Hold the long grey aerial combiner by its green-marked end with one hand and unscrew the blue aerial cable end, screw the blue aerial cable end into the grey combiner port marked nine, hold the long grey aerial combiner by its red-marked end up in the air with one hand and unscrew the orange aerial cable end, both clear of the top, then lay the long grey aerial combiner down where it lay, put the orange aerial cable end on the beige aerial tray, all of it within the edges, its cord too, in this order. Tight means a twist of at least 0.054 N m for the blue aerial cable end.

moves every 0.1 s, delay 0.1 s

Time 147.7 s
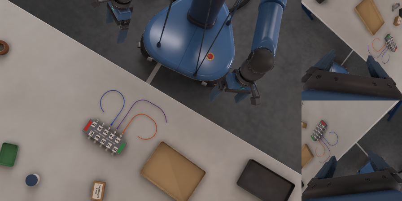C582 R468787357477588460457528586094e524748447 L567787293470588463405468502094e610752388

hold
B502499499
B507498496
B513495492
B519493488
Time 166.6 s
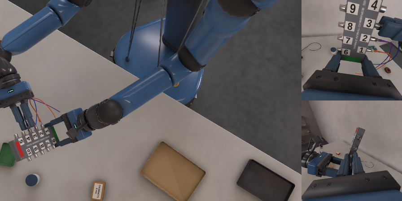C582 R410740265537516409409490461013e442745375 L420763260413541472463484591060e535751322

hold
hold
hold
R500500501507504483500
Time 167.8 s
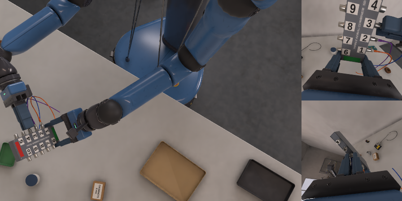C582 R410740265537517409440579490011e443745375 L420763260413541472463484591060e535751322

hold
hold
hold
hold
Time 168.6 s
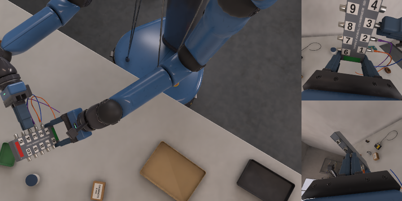C582 R410740264537517409440580491007e443745375 L420763260413541472463484591060e535751322

R500500500499500501500
R500500500497499508500
R500500501493497517500
R500499501490495526500
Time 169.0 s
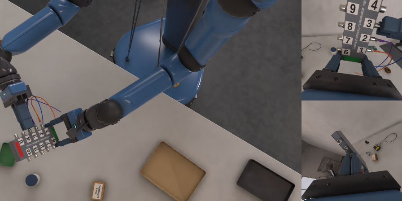C582 R410740264537517408434574487007e443745375 L420763260413541472463484591060e535751322

R500500500487494533500
R500499500484493541500
R500499500481492547500
R500499500480492549500
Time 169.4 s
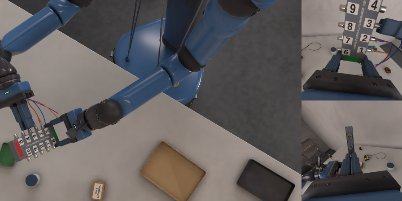C582 R410740264537517408408523468007e442745375 L420763260413541472463484591060e535750322

R500500501480492549500
R500499501480491549500
R500499500481491549500
R500499500481492549500
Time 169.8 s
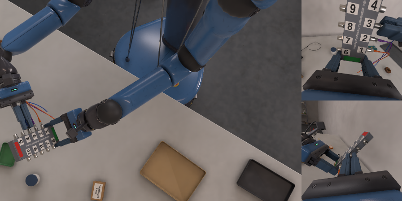C582 R410740265537516408426445461007e443745375 L420763260413541472463484591060e535750322

R500499501480492549500
R500499501480491549500
R500499500480491549500
R500499500480491549500
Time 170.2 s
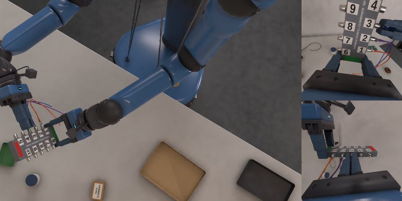C582 R410740265537516408492402480007e443745375 L420763260413541472463484591060e535750322

R500499500480492549500
R500499501480492549500
R500499501480491549500
R500499500481491549500
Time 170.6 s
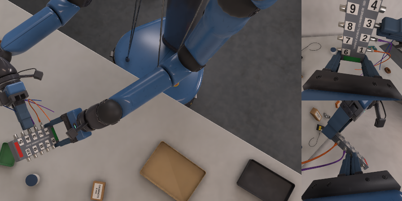C582 R410740265537516409555417508007e442745375 L420763260413541472463484591060e535750322

R500499500480492549500
R500499501480492549500
R500499501480492549500
R500499500480491549500
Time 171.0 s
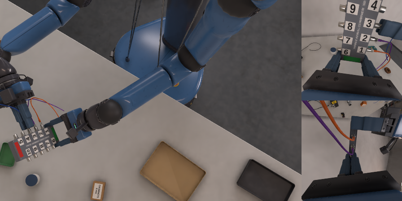C582 R410740265538516409592483535007e442745375 L420763260413541472463484591060e535751322

R501499500480491549500
R500499501480492549500
R500499501480492549500
R500499500480491549500
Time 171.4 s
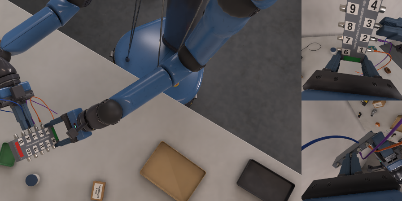C582 R410740265537517409562568538007e442745375 L420763260413541472463484591060e535751322

R501499500480491549500
R500499501480492549500
R501500501482492546510
R501499500489495528507
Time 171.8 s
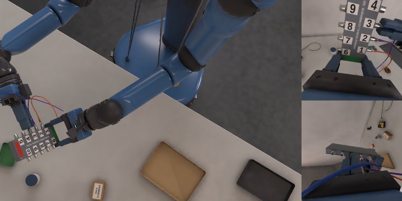C582 R410740265537517409492598515007e442745375 L420763260413541472463484591060e535751322

R501499500496498509500
hold
R500500501501501496500
R500500501509504477500
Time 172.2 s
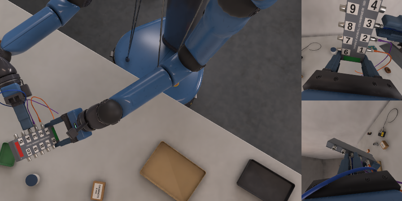C582 R410740265537517409476597508014e442745375 L420763260413541472463484591060e535751322

R500499501517508458500
R500499500520509450500
R501500500521509449500
R501499501521509449500
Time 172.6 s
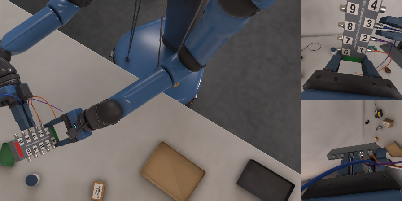C582 R410740265537517409530591529014e442745375 L420763260413541472463484591060e535751322

R501499501521509448500
R500500500521509448500
R500499500520509449500
R500499501520509449500
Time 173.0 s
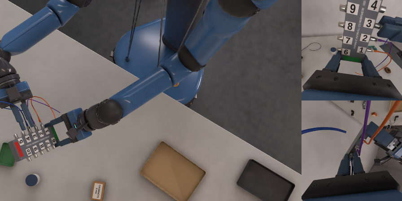C582 R410740265538517409589519541014e442745375 L420763260413541472463484591060e535751322

R501500501521509449500
R501500500521509448500
R501499500521509448500
R500499501521509449500
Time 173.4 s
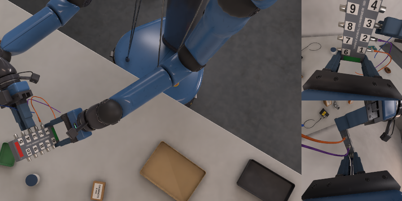C582 R410740265538516409576438521014e442745375 L420763260413541472463484591060e535751322

R500499501521509449500
R500500500520510448500
R500499500520510448500
R501499501520509449500
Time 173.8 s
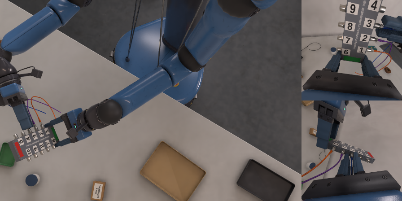C582 R410740265537515408508401486014e443745375 L420763260413541472463484591060e535751322

R501499501521509449500
R500500500521509448500
R500499500520509448500
R500499500520509449500
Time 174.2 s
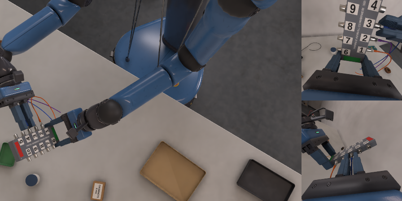C582 R410740265536516408442427464014e443745375 L420763260413541472463484591060e535751322

R500500501521509449500
R501500501521509448500
R501499500519509452486
R501499500511505471500
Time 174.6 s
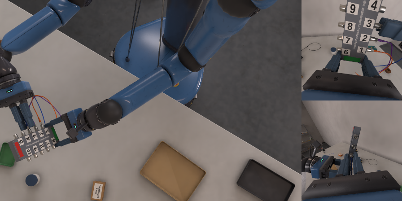C582 R410740265536517408407514466014e443745375 L420763260413541472463484591060e535751322

R500499501504502490500
hold
hold
R501500500
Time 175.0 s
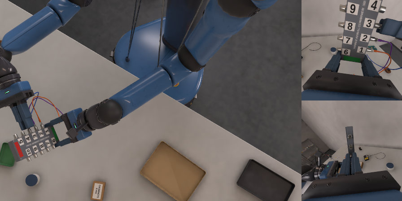C582 R410740265536517408410532470007e443745375 L420763260413541472463484591060e535751322

hold
hold
hold
hold
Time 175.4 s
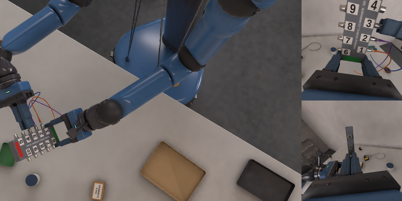C582 R410740265536517408410532470007e443745375 L420763260413541472463484591060e535751322

hold
hold
R500500500491496523500
R500499500482492545500
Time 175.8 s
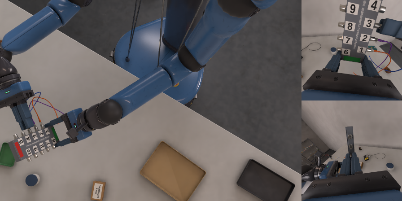C582 R410740265536517408409527469007e443745375 L420763260413541472463484591060e535751322

R500499501480491551500
R500499501480491551500
R500500500479491552500
R500500500479491552500
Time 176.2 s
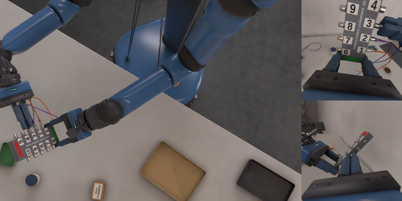C582 R410740265536516408426446461007e443745376 L420763260413541472463484591060e535750322

R500499500479491551500
R500499500480491551500
R500499500480491552500
R501499501479491552500
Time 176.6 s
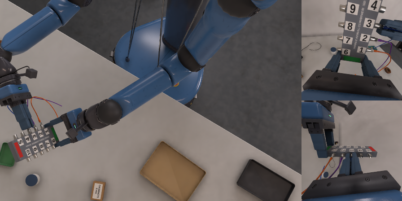C582 R410740265537516408495402481007e443745375 L420763260413541472462484591060e535750322

R501499501479491552500
R500499500479491552500
R500499500479491552500
R500499500479491551500
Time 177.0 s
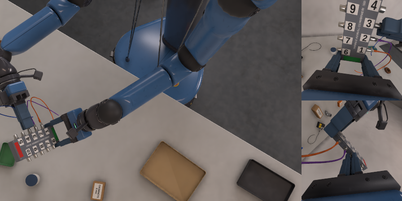C582 R410740265538516409568428516007e442745375 L420763260413541472463484591060e535751322

R500499500480491551500
R500499500480491552500
R501499501479491552500
R501499501479491552500
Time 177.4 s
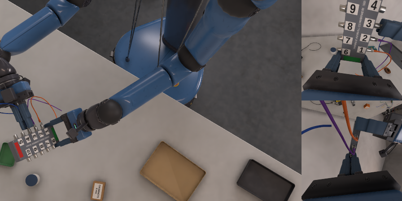C582 R410740265538517409592505539007e442745375 L420763260413541472463483591060e535751322

R501499500479491552500
R500499500479491551500
R500499500479491551500
R500499501479491552500
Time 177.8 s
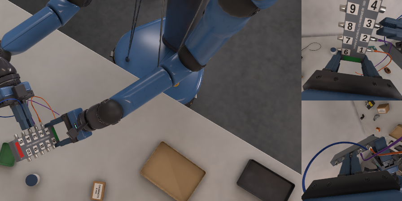C582 R410740265537517409550579535007e442745375 L420763260413541472463484591060e536751322

R501499501479491552500
R501500500481491548510
R501499500488494529507
R500499500496498510500
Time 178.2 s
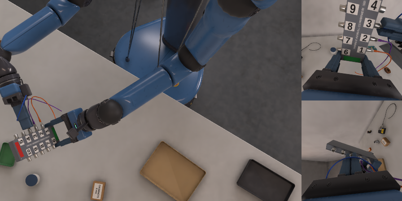C582 R410740265537517409479597510007e442745375 L420763260413541472463483591060e536751322

hold
hold
R501500501
hold
